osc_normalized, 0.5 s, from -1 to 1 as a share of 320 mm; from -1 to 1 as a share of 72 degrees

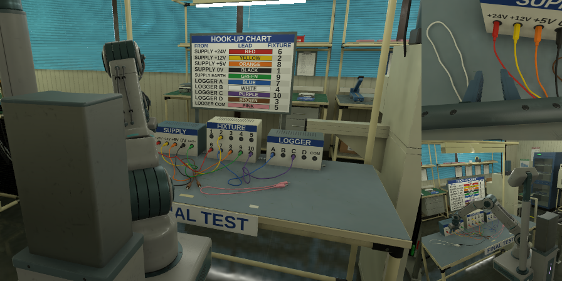R 664 302 92, 50 9 -86, 17 -99 0, 28. Base. Camera -499 -311 466, 93 26 -28, 27 -96 0

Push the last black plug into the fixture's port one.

[-0.395, -0.023, -0.045, -0.002, 0.000, 0.306, 0.49, 0.000, 0.000, 0.000]
